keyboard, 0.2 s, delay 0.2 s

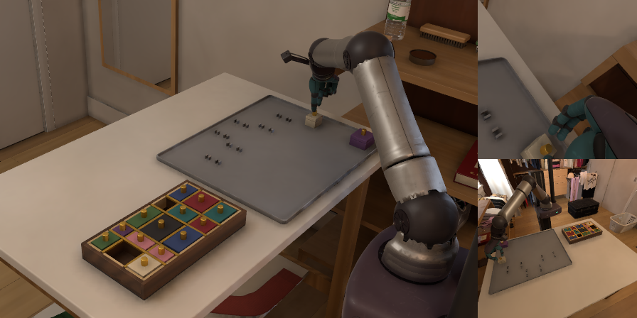R 274 806 1619, 1 100 0, 26 0 97, 26, tips 15 26 125, 24 67 126, 7 68 125, -10 40 66, -21 39 59. Base. Camera 880, 3 53 85, 100 -6 0

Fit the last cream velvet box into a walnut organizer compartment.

> d1 f9 x15 thumb 0 3 0 index 0 -3 0 middle 0 -2 0
